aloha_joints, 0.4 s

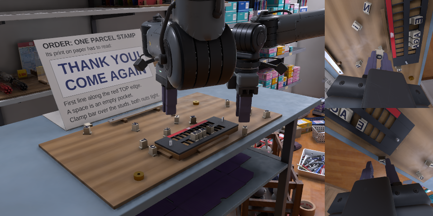R joints -24 22 -32 119 -51 -85 47, 156 -109 872, 0 0 -100, 67 -74 0, 32. L joints -4 -1 -31 98 -37 -98 -47, 312 18 886, -1 5 -100, -91 42 3, 15. Torso joints 594. Base. Camera -245 574 1177, 68 -65 -34, -70 -72 -3
[-0.075, -0.009, -0.541, 1.706, -0.640, -1.711, -0.827, 0.16, -0.423, 0.377, -0.561, 2.073, -0.897, -1.490, 0.819, 0.34, 0.594, 0.000, 0.000, 0.000]

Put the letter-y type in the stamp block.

[-0.174, 0.113, -0.668, 1.823, -0.465, -1.732, -0.463, 0.00, -0.442, 0.466, -0.580, 2.090, -0.808, -1.423, 0.938, 0.34, 0.594, 0.000, 0.000, 0.000]
